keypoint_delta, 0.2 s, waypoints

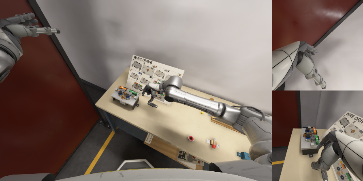R 72 625 430, -31 92 -22, -55 1 84, 33, tips 13 17 134, 17 84 135, 7 47 80, -11 44 71. L -315 146 405, 51 10 85, 85 7 -52, 104, tips 9 10 133, 25 -112 135, 6 -113 135, -11 -113 131. Base. Camera 781, 0 78 62, 100 0 0

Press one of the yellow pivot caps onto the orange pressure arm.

R608519444456491518487491523t500501500i500500500m499500500r500500500 L500500501499501499499501499
